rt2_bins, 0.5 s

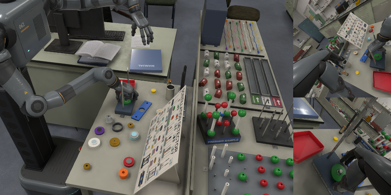R 516 73 51, -3 2 -100, 92 39 -2, 65, tips 17 7 124, 27 87 125, 6 90 125, -13 40 65. L 547 293 308, 1 0 -100, -76 65 0, 96, tips 17 13 122, 29 -106 123, 6 -107 125, -18 -107 121. Base. Camera 803 -921 958, -13 74 -66, 98 18 2

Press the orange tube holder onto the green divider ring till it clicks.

0 75 100 154 128 127 114 107 128 132 128 128 125 128 128 123 128 128 128 128 128 128 128 128 128 128 0 128 128 128 128 128 128 128 128 128 128 128 128 128 128 128
